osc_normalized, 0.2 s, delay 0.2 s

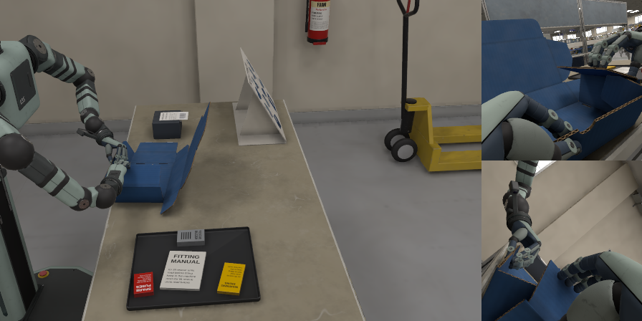R 431 -129 89, 2 68 -74, 4 74 68, 67, tips 13 0 106, 18 78 106, 4 80 105, -11 82 102. L 378 16 56, 9 -73 -67, -93 17 -32, 0, tips 13 -33 104, 18 -42 105, 7 -43 104, -10 -42 100. Base. Camera 864 -1530 975, -3 86 -50, 100 2 -1

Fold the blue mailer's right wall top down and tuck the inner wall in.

[-0.001, 0.019, 0.006, -0.004, -0.001, 0.001, -0.82, 0.001, -0.006, 0.000, 0.000, 0.011, -0.003, 0.000, 0.000, 0.000, 0.000, 0.000, 0.000, 0.002, 0.001, -0.001, 0.000, 0.000, 0.000, 1.00, 0.000, 0.000, 0.000, 0.000, 0.000, 0.000, 0.000, 0.000, 0.000, 0.000, 0.000, 0.000, 0.000, 0.000, 0.000]
